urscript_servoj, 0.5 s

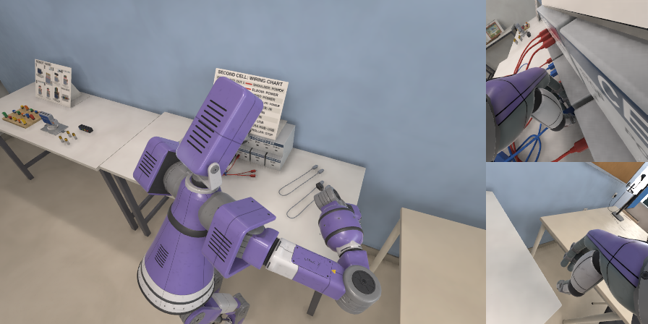R joints 82 71 -68 127 41 -88 94, 467 -307 192, 7 6 -100, 78 -62 2, 25, tips 15 27 124, 24 67 125, 7 66 125, -10 41 66. L joints 68 42 -52 68 25 -101 126, 525 440 41, 11 5 -99, 31 -95 -2, 11, tips 15 -34 124, 24 -60 125, 5 -60 125, -10 -43 56. Torso joints 468. Base. Camera -219 -502 1113, 48 54 -69, 72 -69 -3
servoj([1.4351, 1.2445, -1.1829, 2.2110, 0.7161, -1.5301, 1.6438]) # right
rq_move(188) # right
set_thumb([0.015, 0.027, 0.124]) # right
set_index([0.024, 0.067, 0.125]) # right
set_middle([0.007, 0.066, 0.125]) # right
set_ring([-0.010, 0.041, 0.066]) # right
servoj([1.1835, 0.7374, -0.9068, 1.1908, 0.4331, -1.7557, 2.2006]) # left
rq_move(226) # left
set_thumb([0.015, -0.034, 0.124]) # left
set_index([0.024, -0.060, 0.125]) # left
set_middle([0.005, -0.060, 0.125]) # left
set_ring([-0.010, -0.043, 0.056]) # left
set_torso([0.468])
set_base([0.000, 0.000, 0.0000])

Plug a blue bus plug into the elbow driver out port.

servoj([1.4353, 1.2440, -1.1828, 2.2113, 0.7161, -1.5311, 1.6439]) # right
rq_move(187) # right
set_thumb([0.015, 0.026, 0.124]) # right
set_index([0.024, 0.066, 0.125]) # right
servoj([1.1830, 0.7376, -0.9065, 1.1899, 0.4338, -1.7570, 2.2005]) # left
rq_move(185) # left
set_thumb([0.015, -0.026, 0.124]) # left
set_index([0.024, -0.068, 0.125]) # left
set_middle([0.005, -0.069, 0.125]) # left
set_ring([-0.010, -0.042, 0.060]) # left
